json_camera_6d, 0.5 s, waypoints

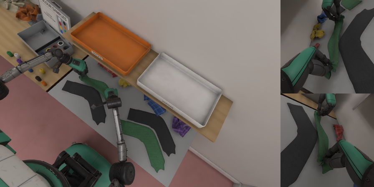R -197 36 967, -11 39 91, -29 -89 35, 0, tips 14 43 124, 21 49 125, 5 51 126, -12 47 121, -28 49 109. L -388 -127 1016, -11 40 91, -99 -11 -7, 0, tips 15 -37 125, 22 -51 126, 3 -48 125, -12 -47 122, -28 -49 109. Base. Camera 978, 11 -39 -91
{"right": {"position": [-0.197, 0.036, 0.967], "rotation": [-0.950, 0.231, -0.210, -0.294, -0.890, 0.350], "gripper": 0.000, "thumb": [0.014, 0.043, 0.124], "index": [0.021, 0.049, 0.125], "middle": [0.005, 0.051, 0.126], "ring": [-0.012, 0.047, 0.121], "little": [-0.028, 0.049, 0.109]}, "left": {"position": [-0.388, -0.127, 1.016], "rotation": [-0.074, 0.911, -0.405, -0.991, -0.112, -0.070], "gripper": 0.000, "thumb": [0.015, -0.037, 0.125], "index": [0.022, -0.051, 0.126], "middle": [0.003, -0.048, 0.125], "ring": [-0.012, -0.047, 0.122], "little": [-0.028, -0.049, 0.109]}, "base": [0.000, 0.000, 0.000]}

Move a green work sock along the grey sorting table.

{"right": {"position": [-0.140, 0.104, 0.872], "rotation": [-0.950, 0.230, -0.212, -0.294, -0.890, 0.348], "gripper": 0.000, "thumb": [0.022, 0.083, 0.098], "index": [0.018, 0.025, 0.112], "middle": [0.005, 0.037, 0.118], "ring": [-0.012, 0.048, 0.121], "little": [-0.027, 0.050, 0.109]}, "left": {"position": [-0.337, -0.060, 0.920], "rotation": [-0.074, 0.910, -0.408, -0.991, -0.112, -0.068], "gripper": 0.000, "thumb": [0.022, -0.081, 0.098], "index": [0.018, -0.024, 0.112], "middle": [0.005, -0.037, 0.118], "ring": [-0.012, -0.048, 0.122], "little": [-0.028, -0.049, 0.109]}, "base": [0.000, 0.000, 0.000]}
